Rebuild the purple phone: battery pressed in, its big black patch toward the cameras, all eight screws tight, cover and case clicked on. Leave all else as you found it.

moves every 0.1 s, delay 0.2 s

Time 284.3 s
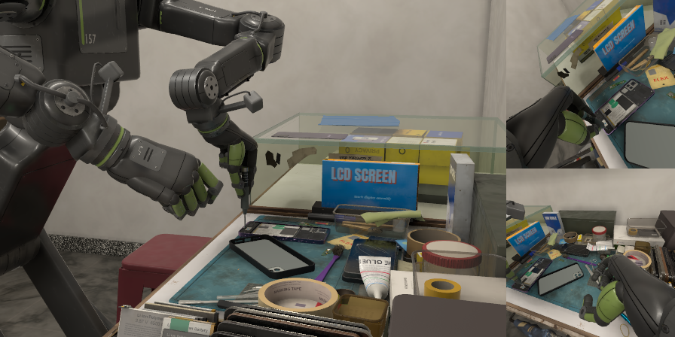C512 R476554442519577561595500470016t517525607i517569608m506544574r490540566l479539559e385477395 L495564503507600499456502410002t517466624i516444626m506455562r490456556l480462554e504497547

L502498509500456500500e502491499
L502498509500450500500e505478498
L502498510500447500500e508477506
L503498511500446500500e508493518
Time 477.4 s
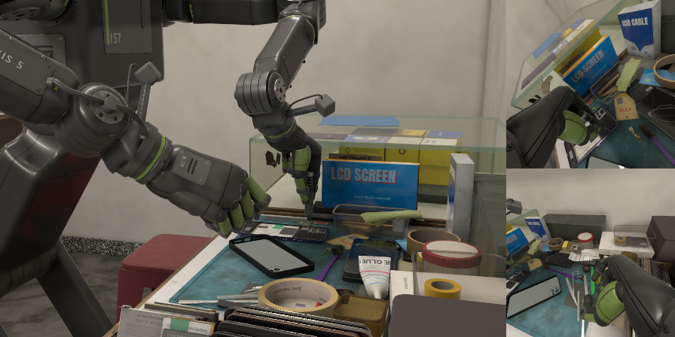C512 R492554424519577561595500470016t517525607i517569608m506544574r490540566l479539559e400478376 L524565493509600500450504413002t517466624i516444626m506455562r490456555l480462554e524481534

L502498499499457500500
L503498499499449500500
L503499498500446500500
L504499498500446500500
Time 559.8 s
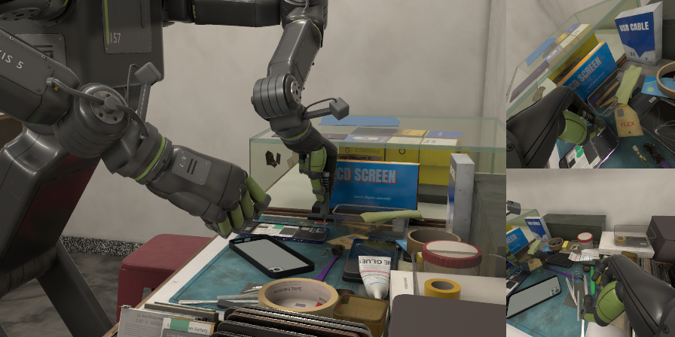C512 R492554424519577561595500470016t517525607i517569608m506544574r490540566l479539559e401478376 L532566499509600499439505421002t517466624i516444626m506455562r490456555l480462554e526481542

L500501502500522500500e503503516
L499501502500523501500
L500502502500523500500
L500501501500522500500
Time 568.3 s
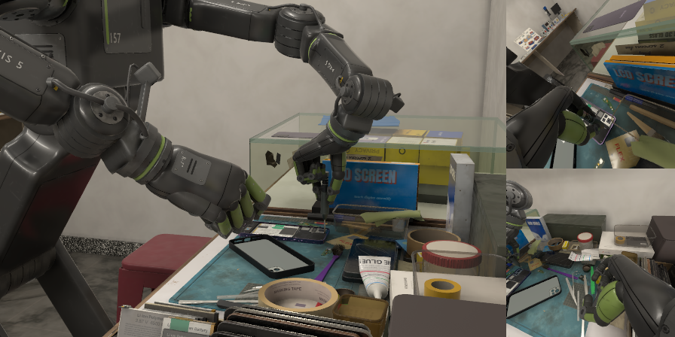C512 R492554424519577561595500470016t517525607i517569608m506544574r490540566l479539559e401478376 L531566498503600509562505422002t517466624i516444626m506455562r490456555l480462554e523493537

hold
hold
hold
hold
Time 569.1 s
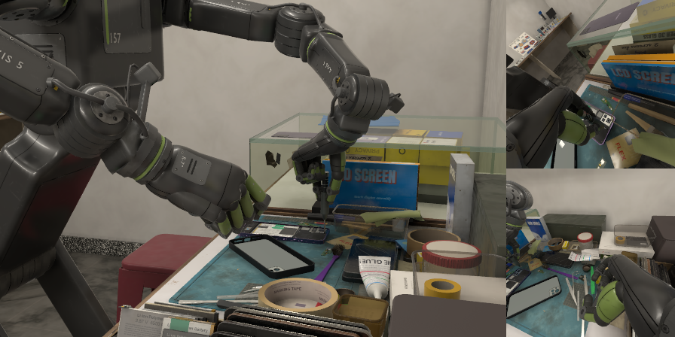C512 R492554424519577561595500470016t517525607i517569608m506544574r490540566l479539559e401478376 L531566498503600509561505421002t517466624i516444626m506455562r490456555l480462554e523493537

hold
L499502502500507500500
L499502502500514500500
L499501502500518500500
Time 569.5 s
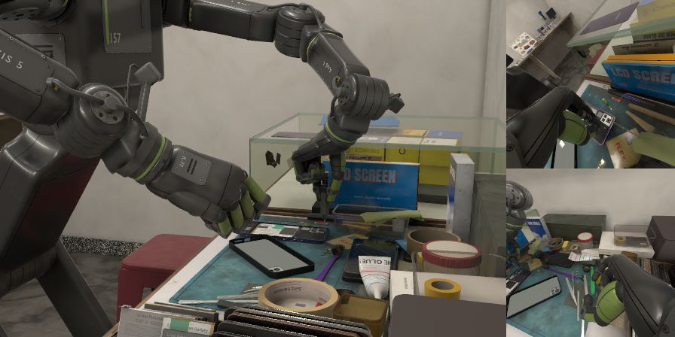C512 R492554424519577561595500470016t517525607i517569608m506544574r490540566l479539559e401478376 L531566498503600509560505420002t517466624i516444626m506455562r490456555l480462554e523492537

L499502502500521500500
L499502502500522500500
L499502502500523500500
L499502502500523500500
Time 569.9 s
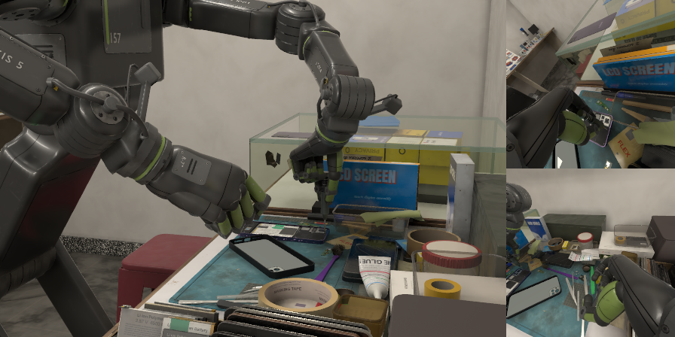C512 R492554424519577561595500470016t517525607i517569608m506544574r490540566l479539559e401478376 L531566498506600508536505407002t517466624i516444626m506455562r490456555l480462554e523490536

L499502502500523500500
L500502502500522501500
L500502502500522501500
L499502502500523500500
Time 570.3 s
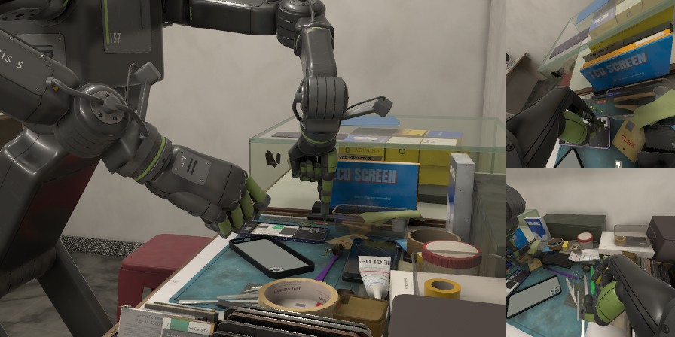C512 R492554424519577561595500470016t517525607i517569608m506544574r490540566l479539559e401478376 L532566498508600505504505400002t517466624i516444626m506455562r490456555l480462554e524487536

L499502502499523500500
L499502502500522500500
L499502502500522500500
L499502502500520500500
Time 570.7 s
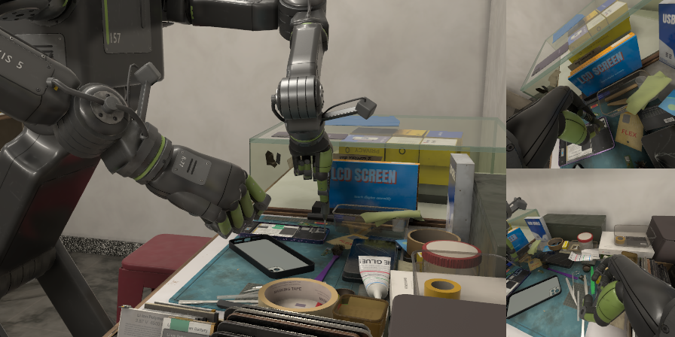C512 R492554424519577561595500470016t517525607i517569608m506544574r490540566l479539559e401478376 L532567499509600503475505403002t517466624i516444626m506455562r490456555l480462554e525485538

L500502502500516501500
L500502502500510501500
hold
hold
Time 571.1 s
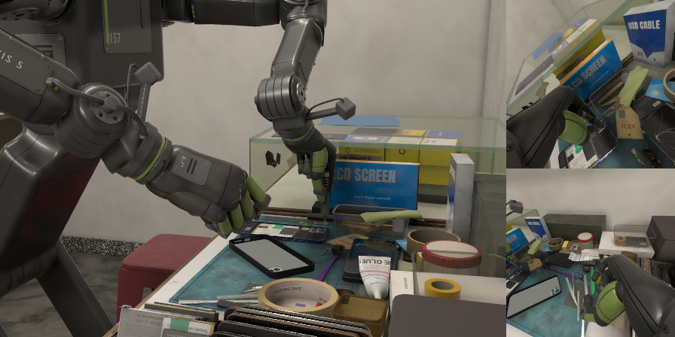C512 R492554424519577561595500470016t517525607i517569608m506544574r490540566l479539559e401478376 L532567499509600500450505414002t517466624i516444626m506455562r490456555l480462554e526481540

hold
hold
hold
hold
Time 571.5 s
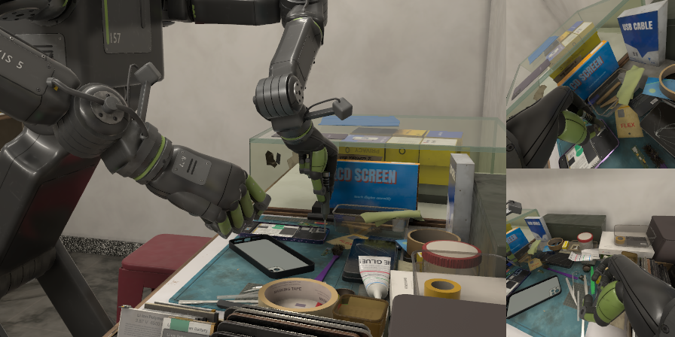C512 R492554424519577561595500470016t517525607i517569608m506544574r490540566l479539559e401478376 L532567499509600500446505416002t517466624i516444626m506455562r490456555l480462554e526481540

hold
hold
hold
hold
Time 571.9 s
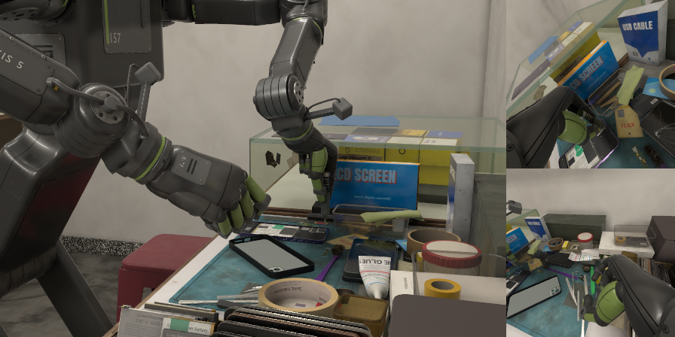C512 R492554424519577561595500470016t517525607i517569608m506544574r490540566l479539559e401478376 L532567499509600500446505416002t517466624i516444626m506455562r490456555l480462554e526481540

hold
L498502501500506500500
L499502502500513500500
L499502502500519500500e502501510
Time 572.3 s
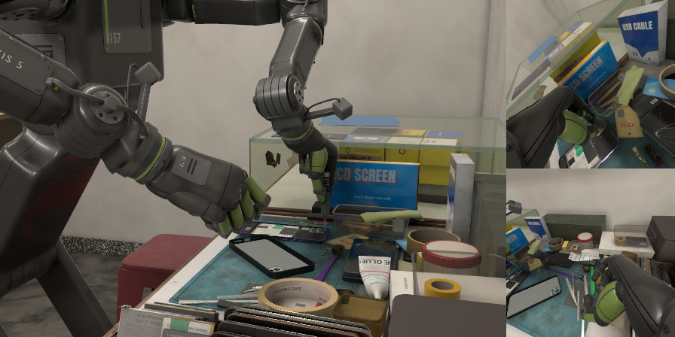C512 R492554424519577561595500470016t517525607i517569608m506544574r490540566l479539559e401478376 L532567499509600500446505416002t517466624i516444626m506455562r490456555l480462554e526481540

L499502502500521500500e503505515
L499502502500522501500e503508519
L500502502500523501500
L500502502500523500500
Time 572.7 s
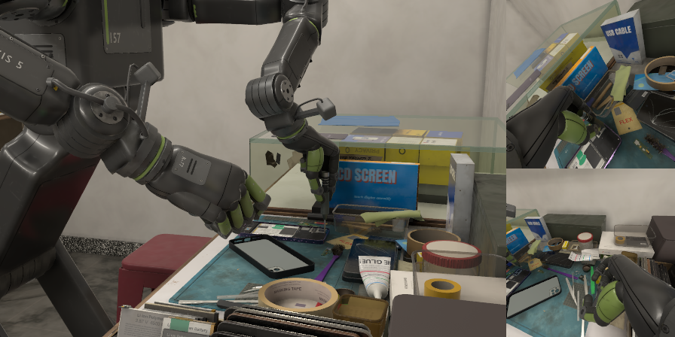C512 R492554424519577561595500470016t517525607i517569608m506544574r490540566l479539559e401478376 L532567499509600497425505434002t517466624i516444626m506455562r490456555l480462554e527481546

L500502502500523500500
L499502501500522500500
L499502501500522500500
L500501502500523500500
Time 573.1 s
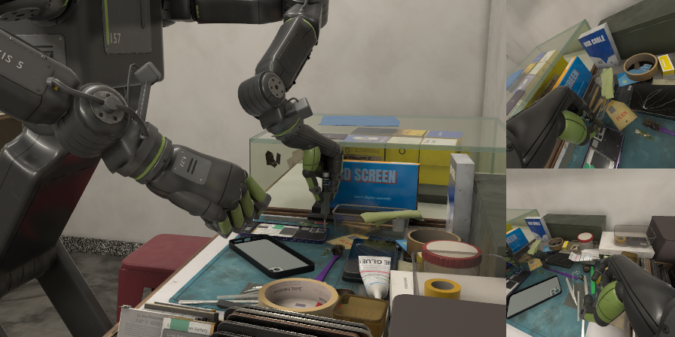C512 R492554424519577561595500470016t517525607i517569608m506544574r490540566l479539559e401478376 L532567499508600495409505458002t517466624i516444626m506455562r490456555l480462554e528479550

L500501502500523500500
L500502501500522500500
L499502501500522500500e500500521
L499502502500520501500e499506527
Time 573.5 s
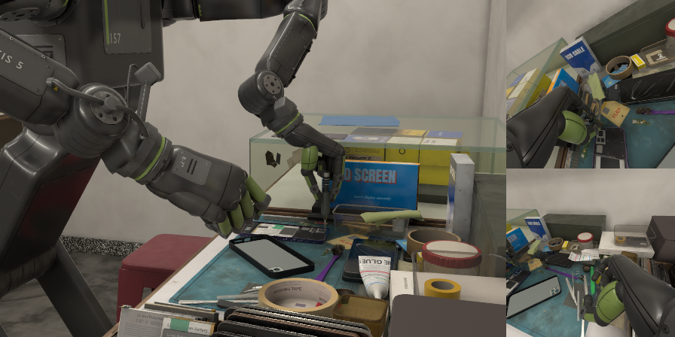C512 R492554424519577561595500470016t517525607i517569608m506544574r490540566l479539559e401478376 L533567499506600493401505490002t517466624i516444626m506455562r490456555l480462554e528474556

L500501502500517501500e499508525
L499501501500510500500
hold
hold
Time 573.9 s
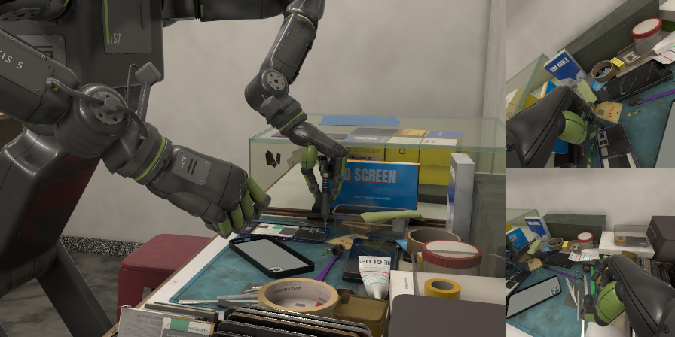C512 R492554424519577561595500470016t517525607i517569608m506544574r490540566l479539559e401478376 L533567499503600492402505518002t517466624i516444626m506455562r490456555l480462554e528475566

hold
L499501502
hold
hold
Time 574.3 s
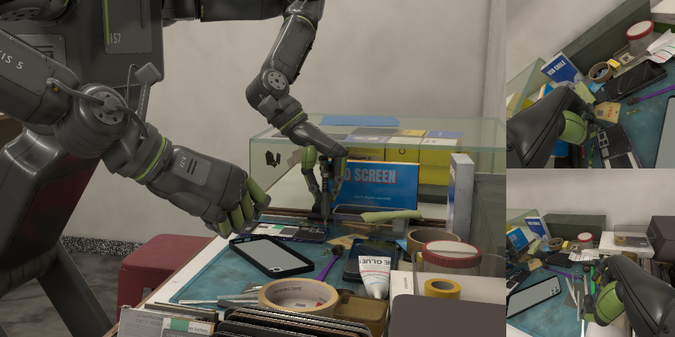C512 R492555424519577561595500470016t517525607i517569608m506544574r490540566l479539559e401478376 L533567498503600491402505521002t517466624i516444626m506455562r490456555l480462554e528475567

hold
L499499502
L499497501
L500494501
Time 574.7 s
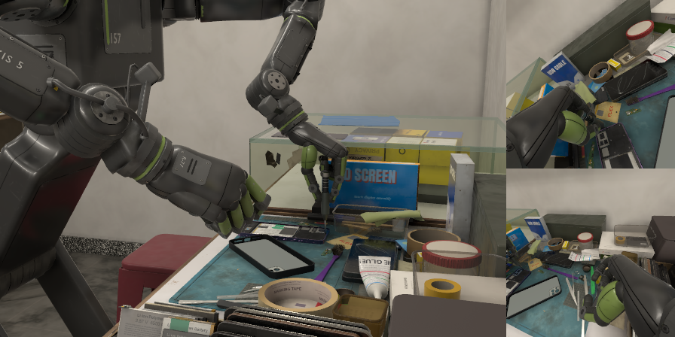C512 R492554424519577561595500470016t517525607i517569608m506544574r490540566l479539559e401478376 L533567499503600491402505521002t517466624i516444626m506455562r490456555l480462554e528475567

L500493501500499500500
L500495502500493500500
L500497502500485500500
L499498501500475500500
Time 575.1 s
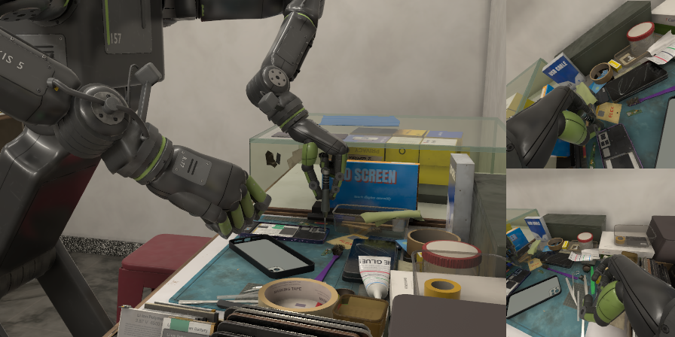C512 R492554424519577561595500470016t517525607i517569608m506544574r490540566l479539559e400478376 L533565499503600491402505521002t517466624i516444626m506455562r490456555l480462554e528474567

L498499500500466500500
L498499500500456500500
L498498501500449500500
L497498501500446500500
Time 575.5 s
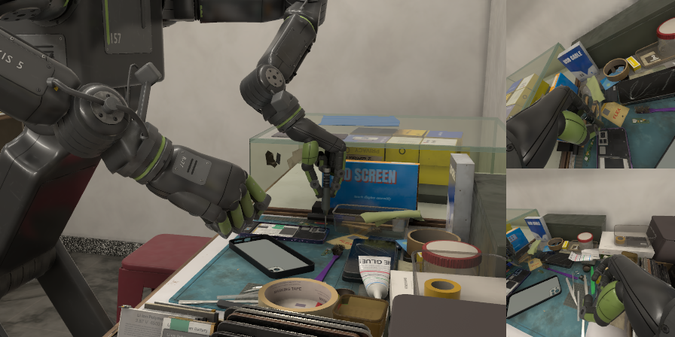C512 R492554424519577561595500470016t517525607i517569608m506544574r490540566l479539559e400478376 L533564499506600493401505486002t517466624i516444626m506455562r490456555l480462554e528479560

L497499501500446500500e494520471
L498499500501446500500e494505468
L498499500501446500500e495492469
L499498499500445500500e495496476
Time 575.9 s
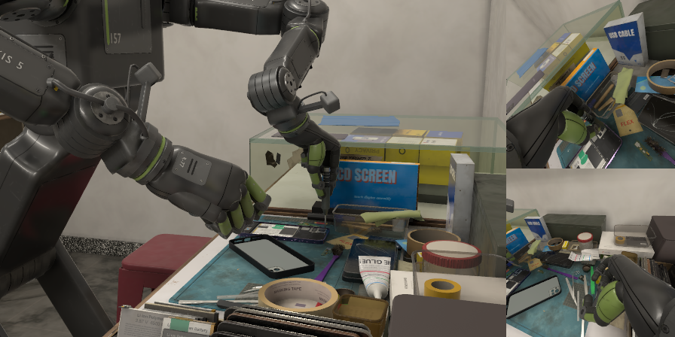C512 R492554424519577561595500470016t517525607i517569608m506544574r490540566l479539559e401478376 L532564499509600499440504420002t517466624i516444626m506455562r490456555l480462554e526488547

L499498499499445500500e496500484
L499499499500446500500
L499500500500446500500
L499501500500446500500
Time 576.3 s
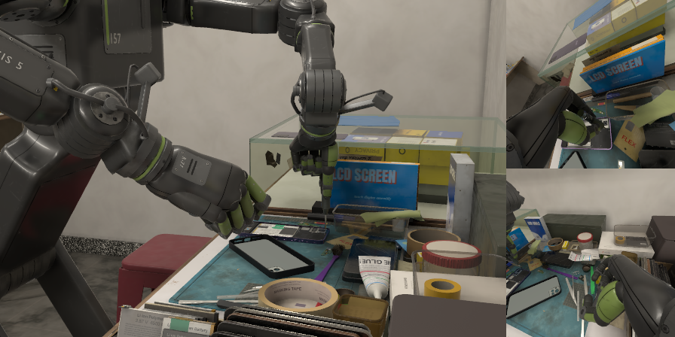C512 R492554424519577561595500470016t517525607i517569608m506544574r490540566l479539559e400478376 L532564498507600506517505402002t517466624i516444626m506455562r490456555l480462554e524487537

L501500500499446499500
L501500500499446499500
L500500501500447500500e504505532
L500500501500453500500
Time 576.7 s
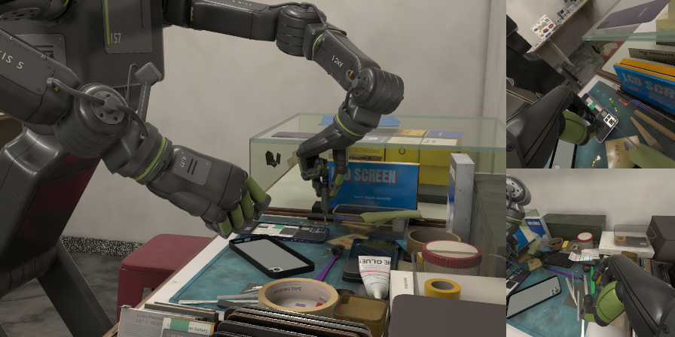C512 R492554424519577561595500470016t517525607i517569608m506544574r490540566l479539559e400478376 L532564497500600509583505445002t517466624i516444626m506455562r490456555l480462554e524493540

L500500501499461500500
L500500501499471500500
L500499501500479500500
L500499501500489500500
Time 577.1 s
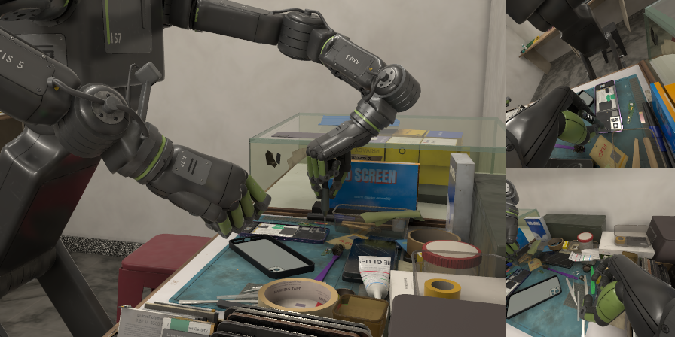C512 R492554424519577561595500470016t517525607i517569608m506544574r490540566l479539559e400478376 L532565497494600508599505511002t517466624i516444626m506455562r490456555l480462554e526495554

hold
hold
L499501501
L499503502
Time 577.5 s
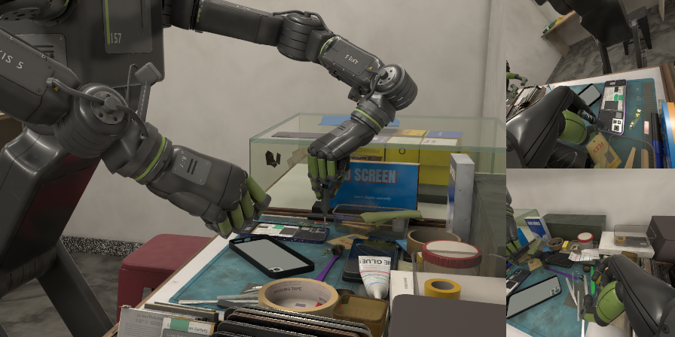C512 R492554424519577561595500470016t517525607i517569608m506544574r490540566l479539559e400478376 L532565497493600506595505531002t517466624i516444626m506455562r490456555l480462554e526495559

L499504502
L499502501
L499501501
L499501501
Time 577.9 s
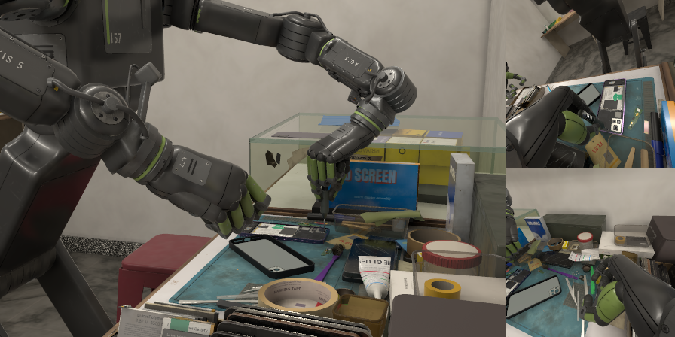C512 R492554424519577561595500470016t517525607i517569608m506544574r490540566l479539559e400478376 L532566497492600506595505530002t517466624i516444626m506455562r490456555l480462554e526496559

hold
L500502501
hold
hold
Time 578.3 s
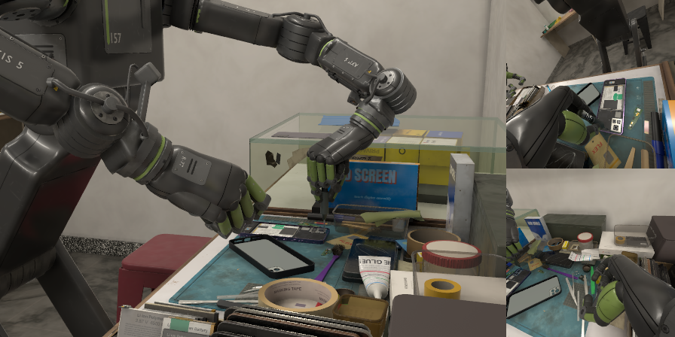C512 R492554424519577561595500470016t517525607i517569608m506544574r490540566l479539559e400478376 L532566497493600506595505530002t517466624i516444626m506455562r490456555l480462554e525496559

hold
hold
hold
hold
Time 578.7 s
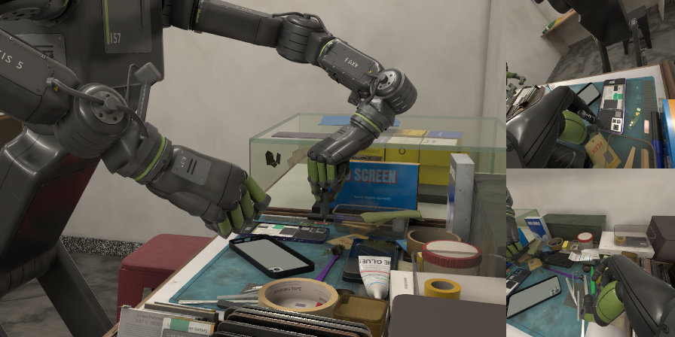C512 R492554424519577561595500470016t517525607i517569608m506544574r490540566l479539559e401478376 L532566497493600506595505530002t517466624i516444626m506455562r490456555l480462554e525496559

hold
L498502502500507499500
L498502501500514500500
L498502501500519500500
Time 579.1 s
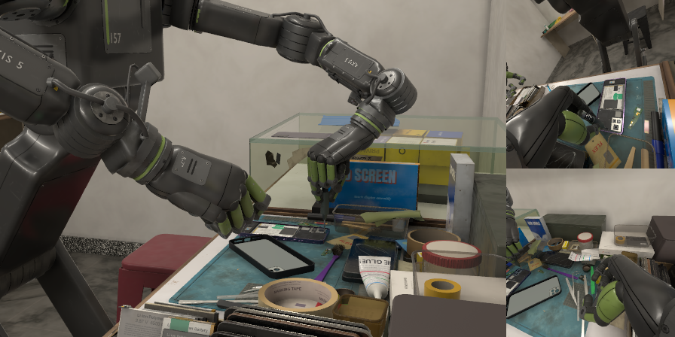C512 R492554424519577561595500470016t517525607i517569608m506544574r490540566l479539559e401478376 L532566497493600506595505530002t517466624i516444626m506455562r490456555l480462554e525496558

L499502501500521500500
L499502502500520500500
L498502502500517500500
L498502502500510500500
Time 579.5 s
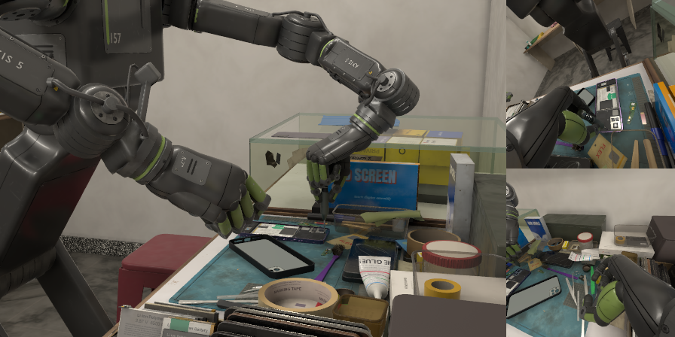C512 R492554424519577561595500470016t517525607i517569608m506544574r490540566l479539559e401478376 L532566497495600507600505506002t517466624i516444626m506455562r490456555l480462554e525496552

hold
hold
hold
L499500502
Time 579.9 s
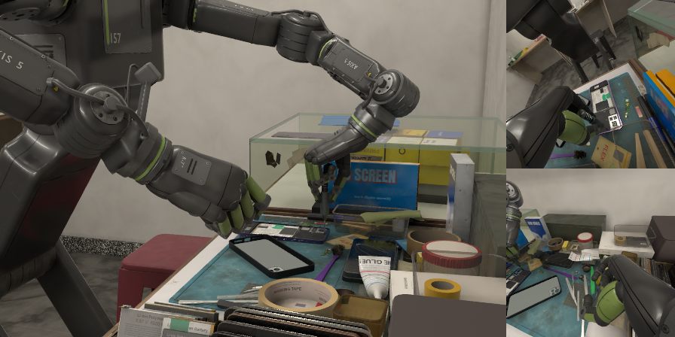C512 R492554424519577561595500470016t517525607i517569608m506544574r490540566l479539559e401478376 L532566497496600508599505490002t517466624i516444626m506455562r490456555l480462554e525496548

L499497502
L499495501
L499493501500499500500
L500494501500494500500
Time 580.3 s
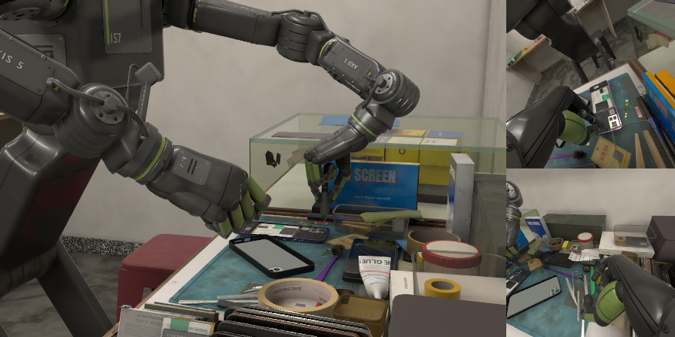C512 R492554424519577561595500470016t517525607i517569608m506544574r490540566l479539559e400478376 L532566497496600508599505490002t517466624i516444626m506455562r490456555l480462554e525495548

L501496501500489500500
L501497502500487500500
L500497502500487500500
L499499501500487500500
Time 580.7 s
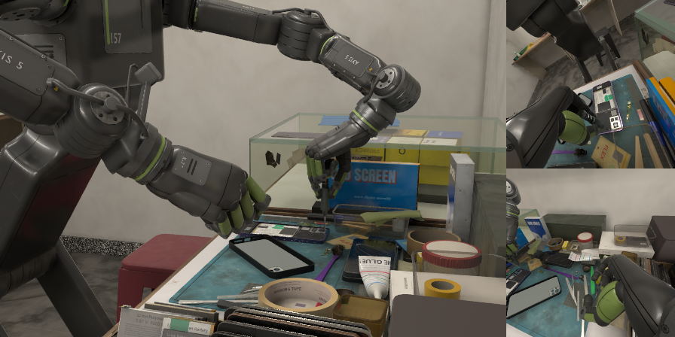C512 R492554424519577561595500470016t517525607i517569608m506544574r490540566l479539559e400478376 L532564497495600508600505501002t517466624i516444626m506455562r490456555l480462554e526495552

L499501501500486500500
L499501501499486500500
L499501501499488500500
L499500501500492500500
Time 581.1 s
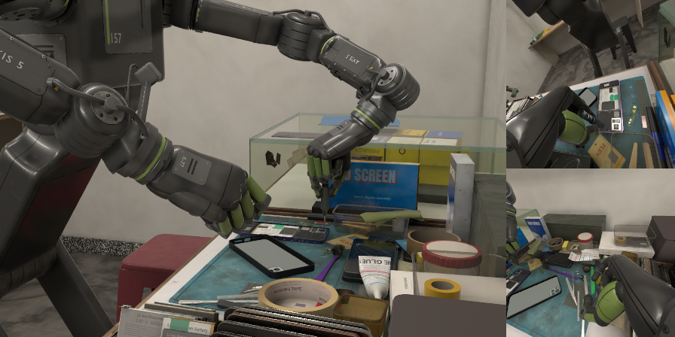C512 R492554424519577561595500470016t517525607i517569608m506544574r490540566l479539559e400478376 L532564497493600507598505521002t517466624i516444626m506455562r490456555l480462554e526495557

hold
L500499501
hold
hold
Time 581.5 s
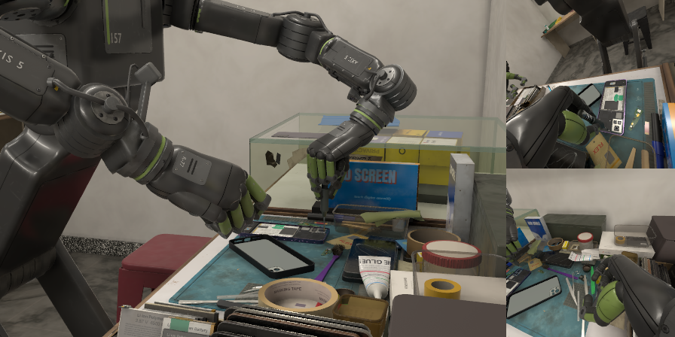C512 R492554424519577561595500470016t517525607i517569608m506544574r490540566l479539559e400478376 L532565497493600506595505531002t517466624i516444626m506455562r490456555l480462554e526496559

L499501501
L499503501
L499503502
L500502502
L500501501
